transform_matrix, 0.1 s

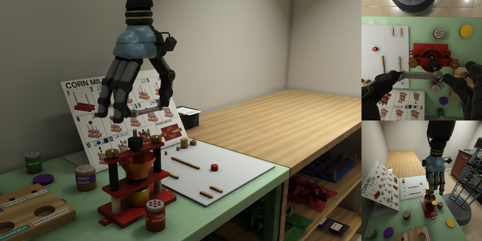R 681 -111 257, -1 -3 -100, 40 92 -3, 89, tips 0 -58 176, 30 95 176, 0 54 178, -30 96 176. Camera 320 546 431, 37 -89 -28, -92 -38 -1
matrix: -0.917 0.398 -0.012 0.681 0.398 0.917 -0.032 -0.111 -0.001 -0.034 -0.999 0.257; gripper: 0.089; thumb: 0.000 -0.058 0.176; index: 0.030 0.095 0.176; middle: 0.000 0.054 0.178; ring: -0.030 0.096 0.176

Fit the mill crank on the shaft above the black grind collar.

matrix: -0.918 0.398 -0.013 0.681 0.398 0.917 -0.023 -0.111 0.002 -0.026 -1.000 0.249; gripper: 0.074; thumb: 0.000 -0.042 0.175; middle: 0.000 0.029 0.175; ring: -0.030 0.095 0.176
